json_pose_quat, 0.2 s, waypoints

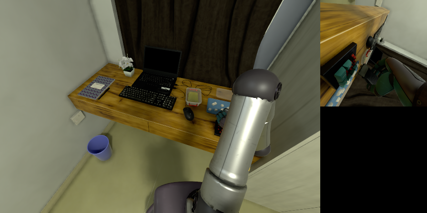R 496 -218 98, 90 -32 -29, 34 94 0, 36, tips 16 21 124, 21 72 125, 4 72 125, -13 68 122, -28 68 110. Base. Camera 21 154 695, 68 1 -74, 1 -100 0
{"arm": {"position": [0.496, -0.218, 0.098], "rotation": [0.587, 0.136, 0.791, -0.104], "gripper": 0.036, "thumb": [0.016, 0.021, 0.124], "index": [0.021, 0.072, 0.125], "middle": [0.004, 0.072, 0.125], "ring": [-0.013, 0.068, 0.122], "little": [-0.028, 0.068, 0.110]}, "base": [0.000, 0.000, 0.000]}

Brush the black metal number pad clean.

{"arm": {"position": [0.485, -0.212, 0.074], "gripper": 0.021, "thumb": [0.018, 0.060, 0.109], "index": [0.020, 0.050, 0.118], "middle": [0.004, 0.059, 0.120], "ring": [-0.012, 0.063, 0.121]}}
